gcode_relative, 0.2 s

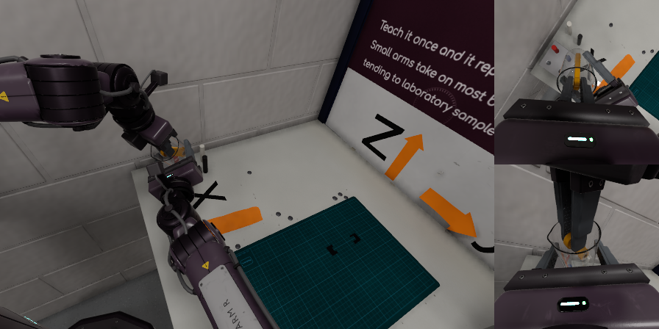R 525 -121 949, 84 54 -7, 52 -75 42, 70. L 500 -119 979, 36 -9 -93, -24 -97 0, 14. Camera 149 -392 1378, 68 14 -72, 29 -95 9

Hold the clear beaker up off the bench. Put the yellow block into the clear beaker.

T1 G91 G1 X0.0 Y0.0 Z0.0 A0.0 B0.0 C0.0 S61.3
T2 G91 G1 X-0.6 Y0.3 Z0.8 A0.0 B0.0 C0.0 S23.8
